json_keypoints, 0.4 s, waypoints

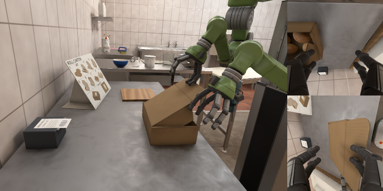R 418 -21 228, 51 0 -86, -86 0 -51, 79, tips 18 -48 147, 18 48 147, -18 47 147, -18 -48 146. L 413 213 145, 52 6 -85, 0 100 7, 105, tips 18 60 147, 18 -61 146, -18 -61 147, -18 60 147. Base. Camera 702 750 404, -14 -93 -33, -99 13 5
{"right": {"points": [356.6, -20.5, 330.5, 460.9, -20.6, 253.2, 375.8, -20.6, 202.1], "thumb": [18.2, -47.6, 146.7], "index": [18.4, 47.6, 146.5], "middle": [-18.4, 47.5, 146.5], "ring": [-18.4, -48.3, 146.3]}, "left": {"points": [349.7, 205.4, 246.6, 412.5, 275.6, 149.4, 412.7, 150.6, 140.1], "thumb": [18.4, 60.3, 146.8], "index": [18.4, -61.0, 146.5], "middle": [-18.4, -60.9, 146.6], "ring": [-18.4, 60.4, 146.9]}, "base": [0.0, 0.0, 0.000]}

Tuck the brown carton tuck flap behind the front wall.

{"right": {"points": [345.2, -19.8, 302.6, 447.8, -19.9, 223.0, 361.5, -19.9, 173.8], "thumb": [18.3, -47.7, 146.7], "index": [18.4, 47.8, 146.5], "middle": [-18.4, 47.8, 146.5], "ring": [-18.4, -48.2, 146.4]}, "left": {"points": [480.5, 225.8, 254.2, 509.2, 290.1, 138.6, 511.9, 164.6, 137.5], "thumb": [18.4, 60.4, 146.8], "index": [18.4, -60.6, 146.2], "middle": [-18.4, -60.6, 146.6]}}
